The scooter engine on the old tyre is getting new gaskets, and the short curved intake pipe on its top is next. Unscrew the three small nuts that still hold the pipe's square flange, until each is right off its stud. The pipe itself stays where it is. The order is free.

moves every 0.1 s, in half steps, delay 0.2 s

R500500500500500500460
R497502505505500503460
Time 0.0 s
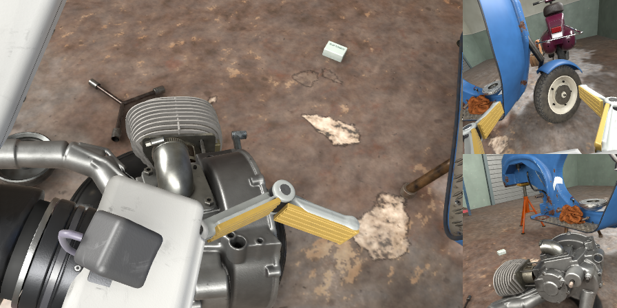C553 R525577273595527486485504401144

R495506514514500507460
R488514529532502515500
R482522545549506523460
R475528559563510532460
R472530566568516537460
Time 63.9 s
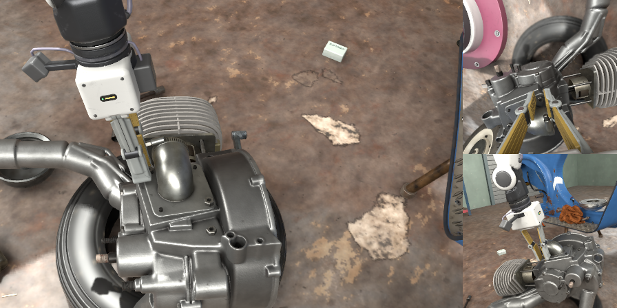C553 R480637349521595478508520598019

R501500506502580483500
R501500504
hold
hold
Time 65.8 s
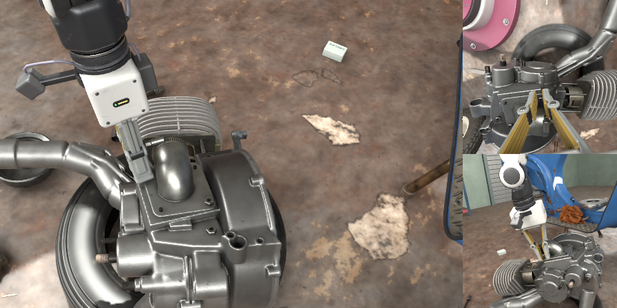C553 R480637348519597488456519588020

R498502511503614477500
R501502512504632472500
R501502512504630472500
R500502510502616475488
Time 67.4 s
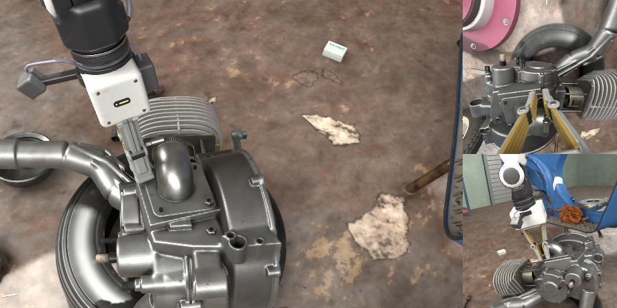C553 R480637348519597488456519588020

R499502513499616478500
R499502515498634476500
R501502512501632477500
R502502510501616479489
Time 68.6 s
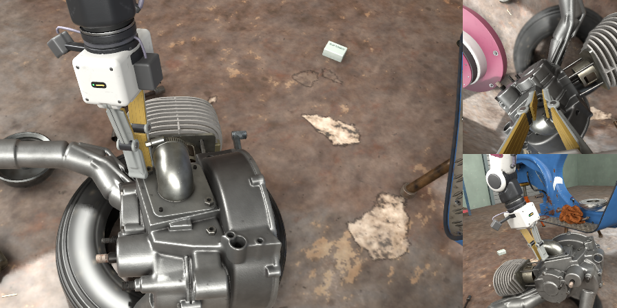C553 R480637350519595475509523597013

R500498492494422518505
R499500496496468507500
R499500502499528494500
R499502506500576484500
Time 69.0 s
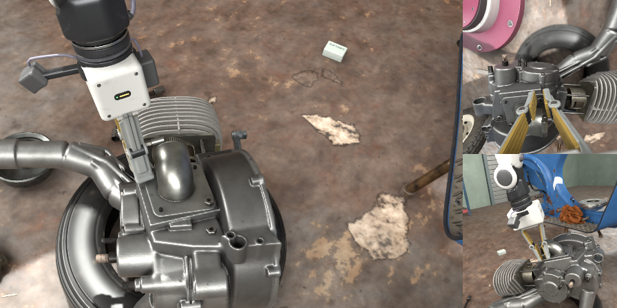C553 R480637348519597482457524587023

R501502512503614477500
R501502512504632472500
R501502514504630472500
R502502510504616474500
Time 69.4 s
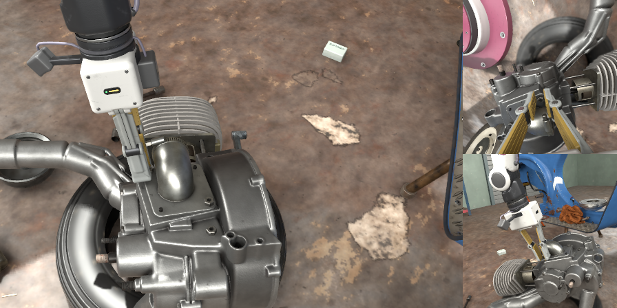C553 R480637350518595473508525596018

R501502506502580483500
hold
hold
hold
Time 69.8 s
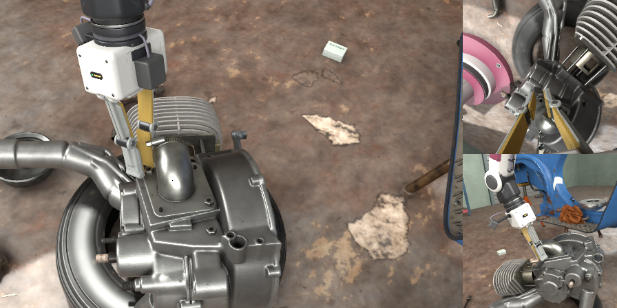C553 R480637351513593466558520579018

hold
R502500500500496500489
R502500500500488502500
R499500496500456510500
R498498492498418517500
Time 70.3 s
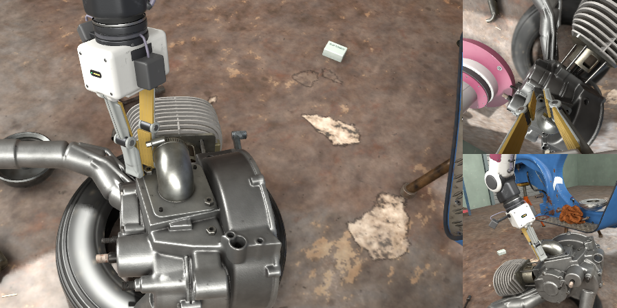C553 R480637351513593466558520579018

R495498489498384525500
R497496488496368528500
R499496488494368528500
R502498489495382524505
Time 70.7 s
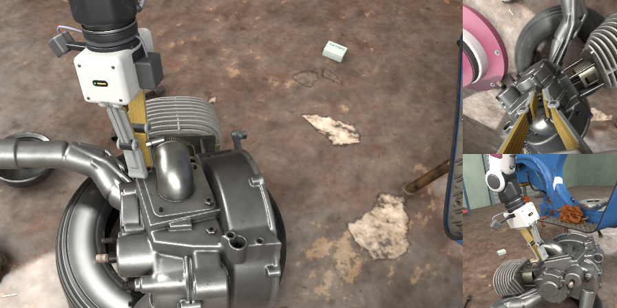C553 R479637350518595474508525597013

R501498494495422515500
R500500498497470507500
R499500504501530494500
R498502509503580485500
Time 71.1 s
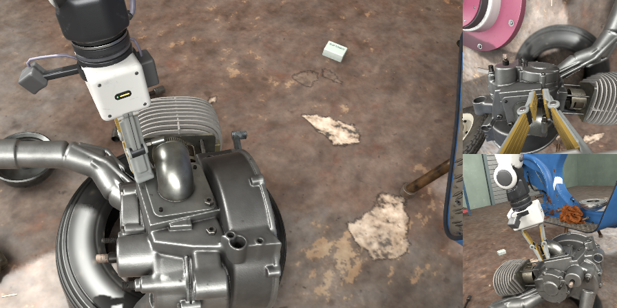C553 R480637348520596482456525586013

R500502510505616476500
R501504512504634472500
R501502512504632472500
R502502510503616477489
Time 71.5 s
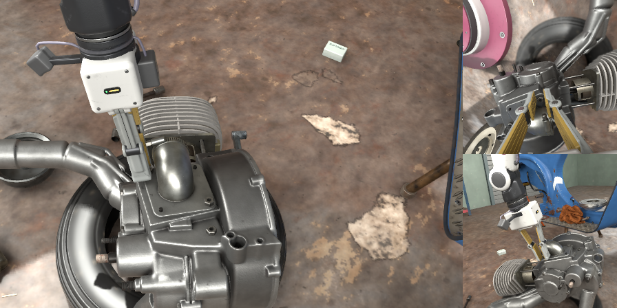C553 R480637350518595474508525596018

R501502506503576485500
R500502502501530494500
R500500498499470506500
R496498493497422515500
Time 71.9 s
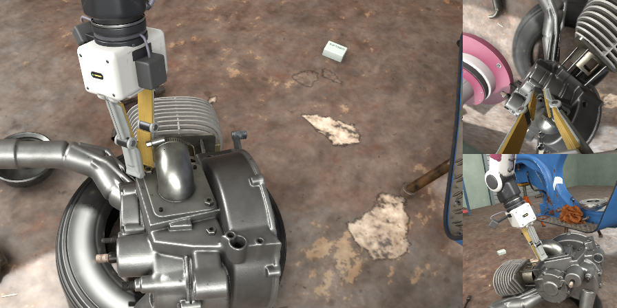C553 R480637351512594467557521580018

R497498488497384523500
R499496486496368528500
R501496487496368528500
R502496489496382526510
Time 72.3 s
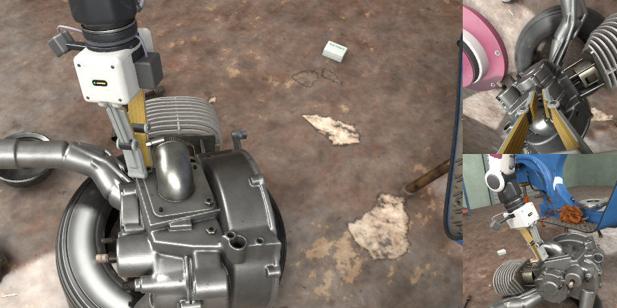C553 R479637350518595474508525597013

R503498493495420515505
R501500498497468507500
R499500504501528494500
R500502508502578483500
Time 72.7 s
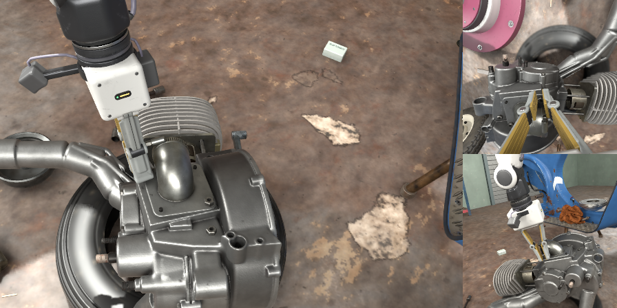C553 R480637348519596482457525587013

R499502513503614477500
R501504512504632472500
R501502512504630472500
R502502510502616475489
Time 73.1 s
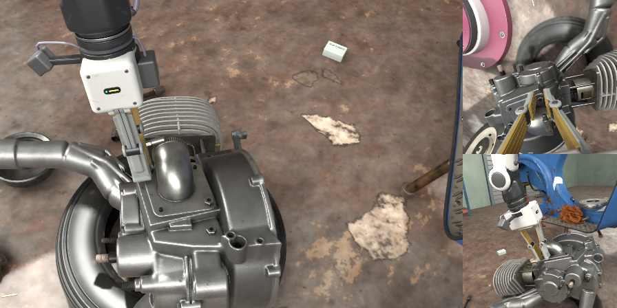C553 R480637349519595475498526597018

R501502506503576485500
R501500504503532493500
R498500499501470506500
R496498493498422517500
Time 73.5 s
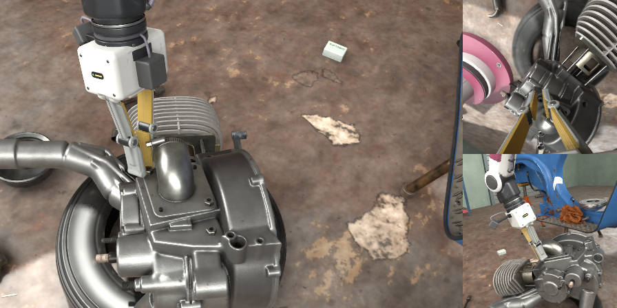C553 R480637351513593467557521580013

R495498489498384525500
R497496488497366530500
R499496488494366528500
R499498488496380526510
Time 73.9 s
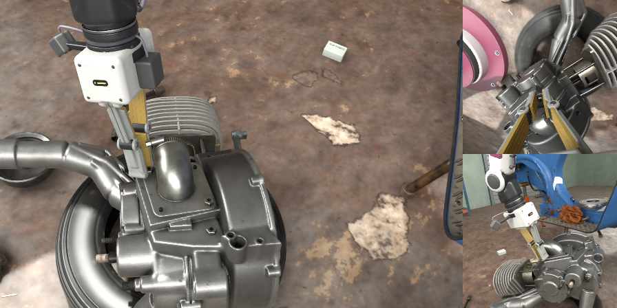C553 R480637350518595474509525597013

R500498492495420515505
R499500496497468507500
R499500502499530494500
R498502509503578485500
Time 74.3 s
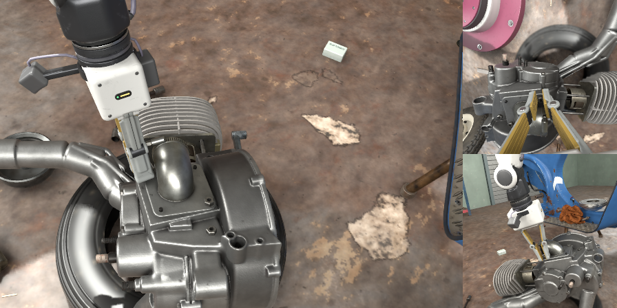C553 R480637348520596482458525587013

R499502513503614477500
R499502513504632472500
R501502512504630472500
R502502510505616476500
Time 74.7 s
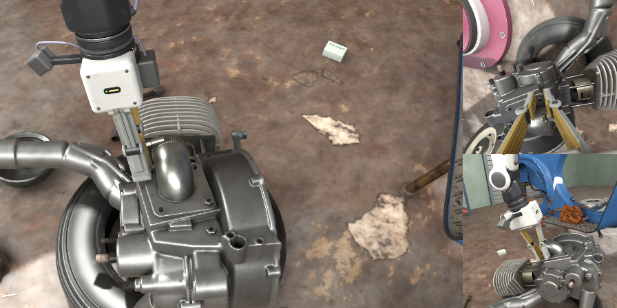C553 R480637350518595473508525596018

R503502505502580483500
hold
hold
hold
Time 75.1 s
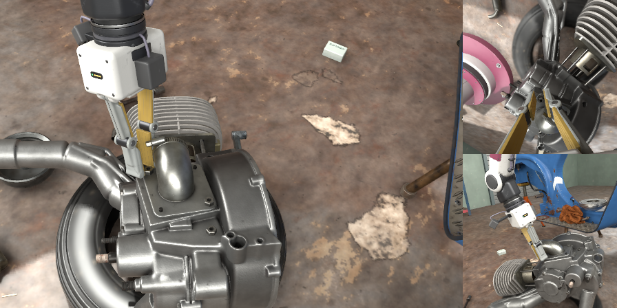C553 R480637351513593467558520579018

R502500500
hold
R502500500500498500489
R502500500500494502500
R500500498499472506500
R499500494499436513500
R498498490497400521500
